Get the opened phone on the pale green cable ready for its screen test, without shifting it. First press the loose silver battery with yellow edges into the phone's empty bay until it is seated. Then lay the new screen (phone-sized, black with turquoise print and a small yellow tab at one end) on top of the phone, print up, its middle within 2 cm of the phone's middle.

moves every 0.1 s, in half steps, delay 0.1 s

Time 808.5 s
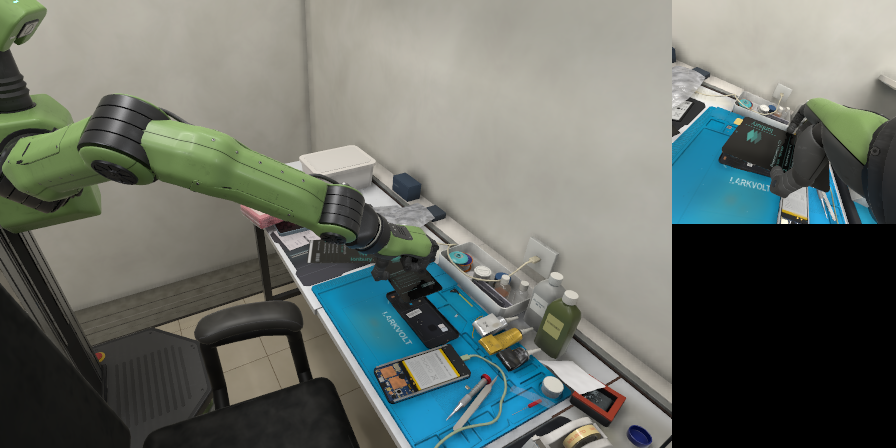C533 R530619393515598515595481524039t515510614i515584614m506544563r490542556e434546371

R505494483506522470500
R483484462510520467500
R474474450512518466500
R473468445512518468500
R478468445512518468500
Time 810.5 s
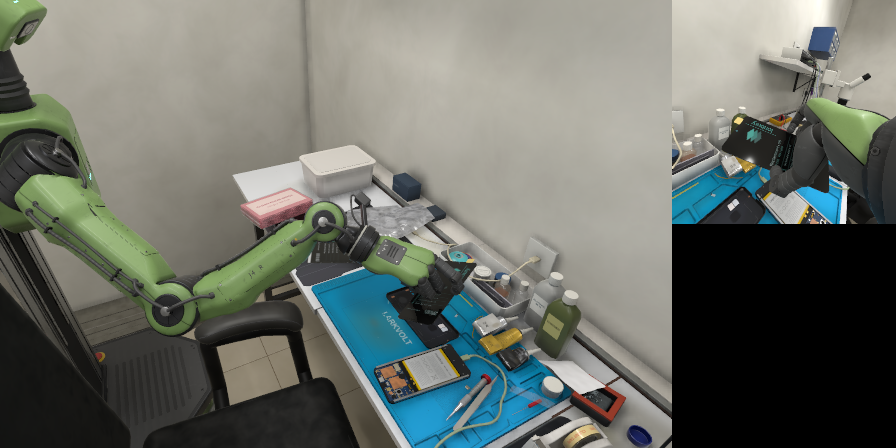C533 R541620380555583505565461435039t517510614i515584614m506544563r490543556e432622376

R494552454516526524500
R486558442516528520500
R479564443515530515500
R479576467516526513500
R486580496518522514500
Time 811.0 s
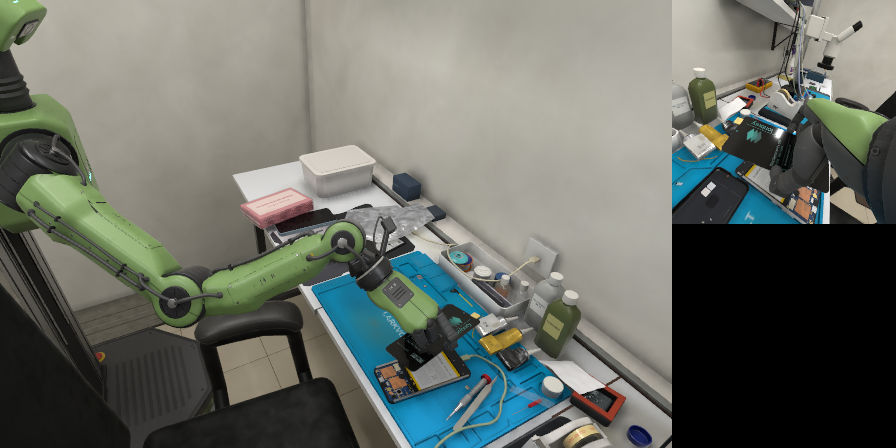C533 R537636368540591507552484416039t517510614i515584614m506544563r490543556e434620379

R494568508518516514500
R497550503513514514500
R497532492511510511500
R497520486506508507500
R496514490
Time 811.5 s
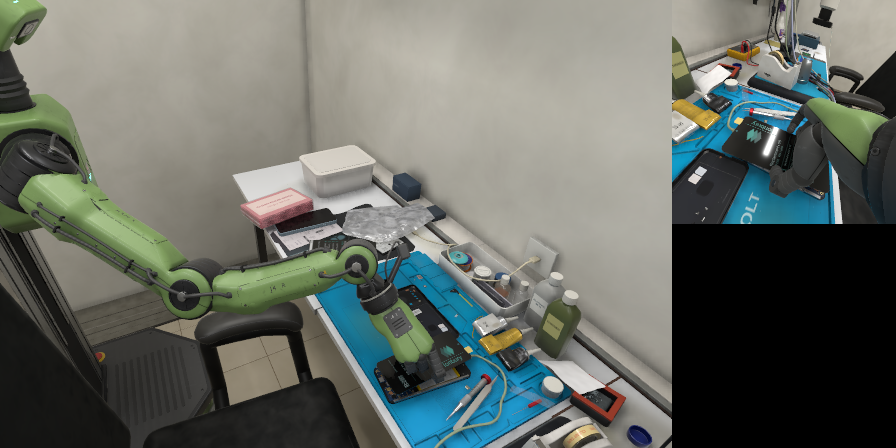C533 R536650368531594514541500409039t517510614i515584614m506544563r490543556e437619383

R498512495
R498510499500500500500
R500510500
R500508500
hold
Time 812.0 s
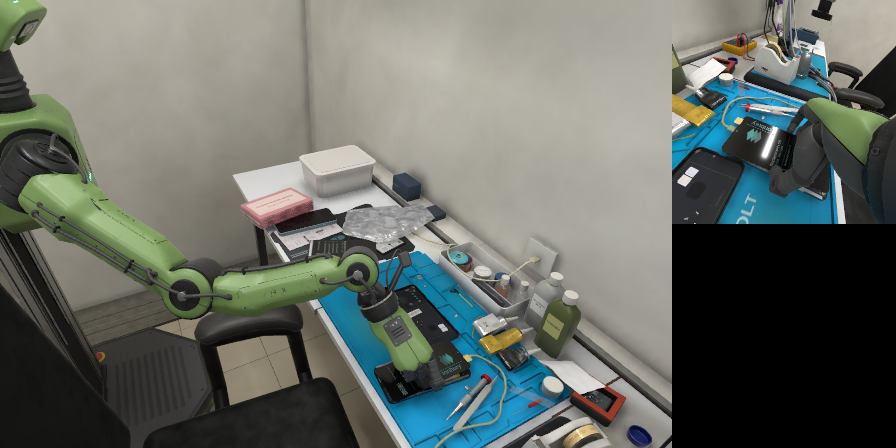C533 R535654367530594514540501408039t517510614i515584614m506544563r490543556e437619383

hold
R499500502t499510498i501489499
hold
hold
Rt499507499i501492499
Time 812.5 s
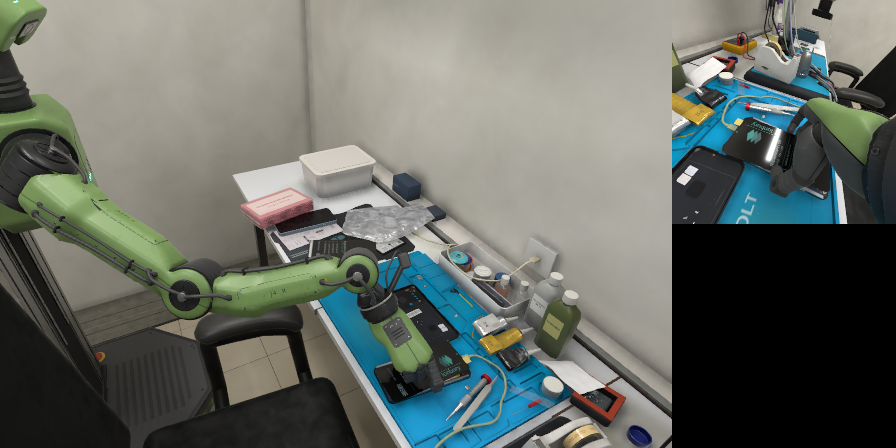C533 R535654367530594514540501408039t516510614i515585614m506544563r490543556e436620383

Rt500502500i500497500
R500498500t501499501i500501501
Rt501498504i500502504
Rt500496506i500504506
Rt499498504m500499504r500498504
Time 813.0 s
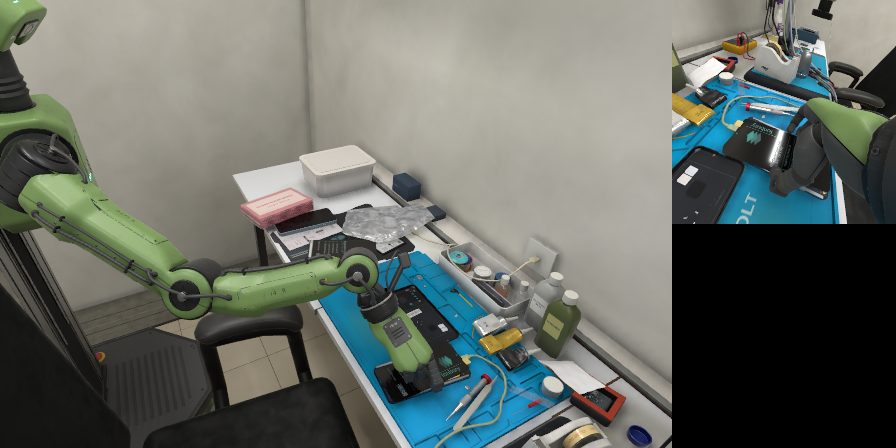C533 R535654367530594514540501408042t516509616i515586617m506544563r490543556e437620383

Rt499499502m500499506r500498505
Rt499500501i500499501
hold
R500498500
R500496500
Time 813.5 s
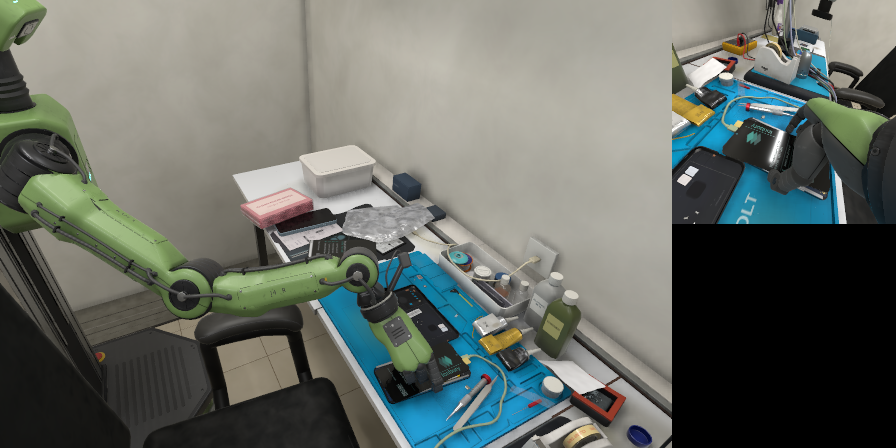C533 R535654367530594514540501408044t515507620i515588621m506543569r490541561e437619383

R500494500
R500490500
R500486500m500500502r500499502
R499482502m500500504r500499503
R497466501500502496500r500499504
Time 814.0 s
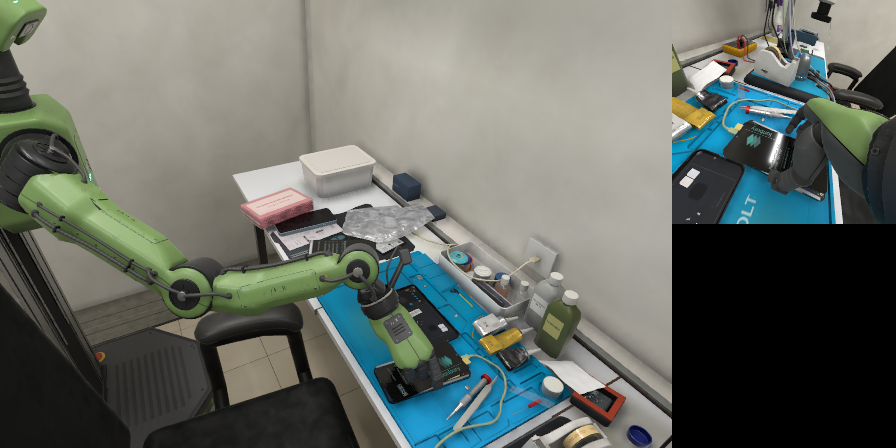C533 R535651367530594514540501408044t515507620i515588621m506543570r490541562e437619383

R493448501496502490500m500500503
R488442503493502480500r500500502
R483444504492502473500
R481450505493500466500i500499500
R480456507492496464500
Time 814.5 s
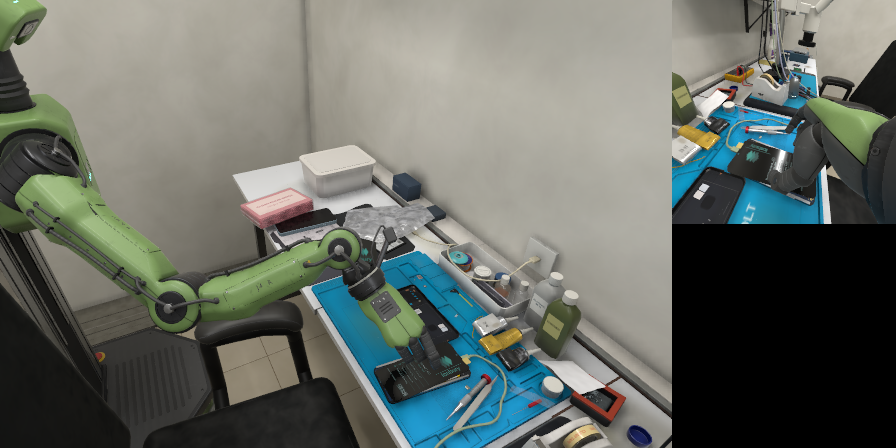C533 R533638367545589509538490408044t515507620i515588621m506543574r490540566e433622378

R477462508493492465500
R473464506496492464500
R469464506500492463500
R464464508506494466500
R462470512509498473500
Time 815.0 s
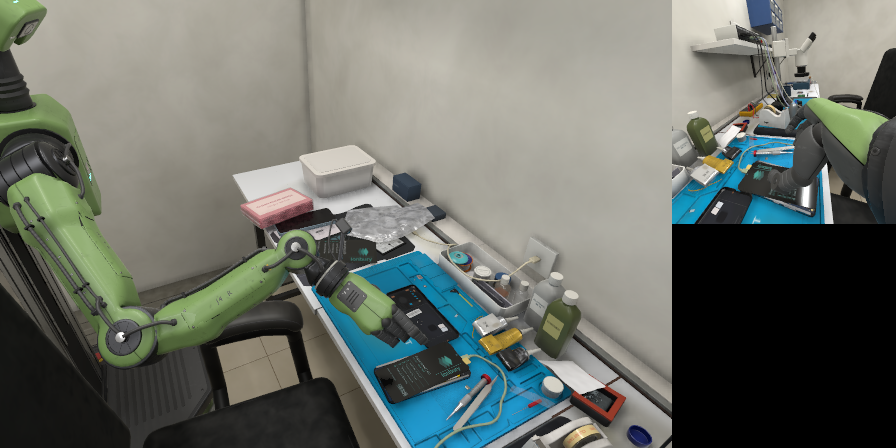C533 R527627369572569510537474411043t515507620i515587621m506543574r490540566e419624361

R464478513510502481500
R467488512509502489500
R470494509508504492500
R480498507
hold
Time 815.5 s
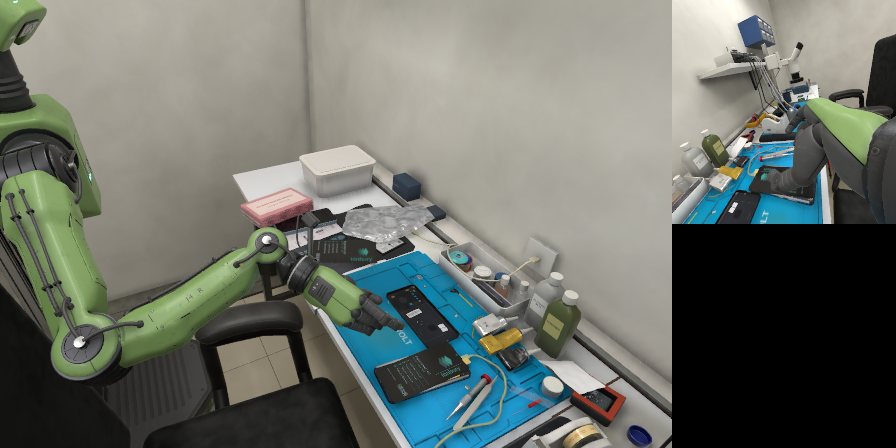C533 R518622371581558514532477408043t515507620i515587621m506543574r490540566e411617349

hold
hold
hold
hold
hold
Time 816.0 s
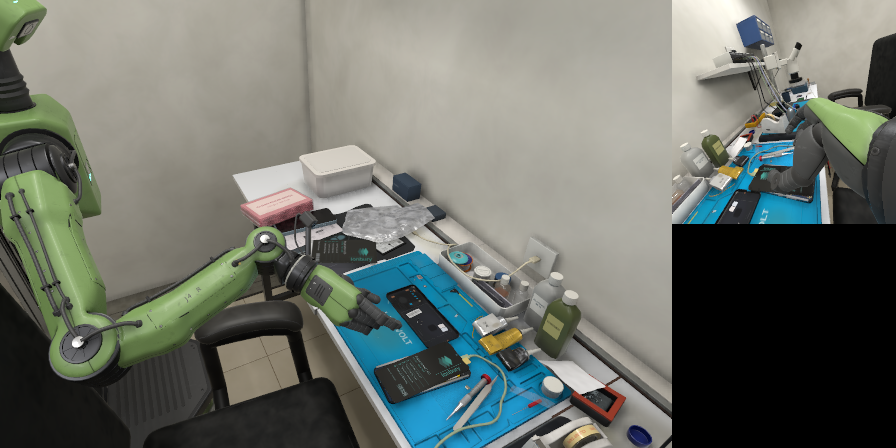C533 R518622371580558514532477408043t515507620i515587621m506543574r490540566e411617348

hold
hold
hold
hold
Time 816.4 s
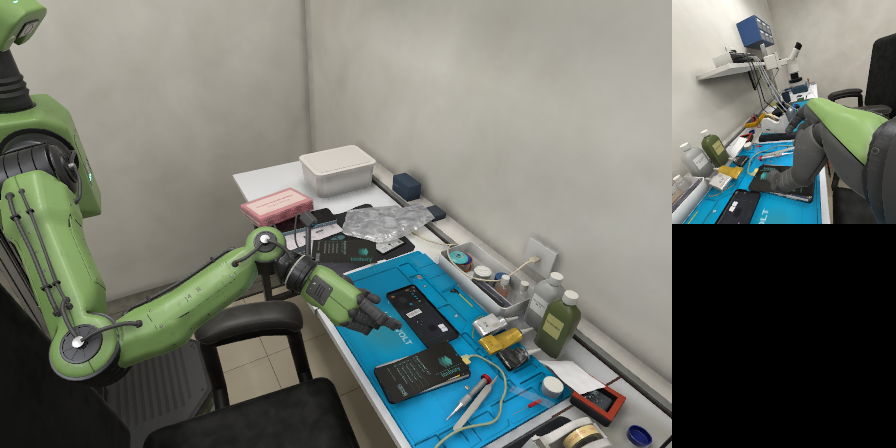C533 R518622371580558514532477408043t515507620i515587621m506543574r490540566e411617348

hold
hold
hold
hold
hold
hold
hold
hold
R500498500
done
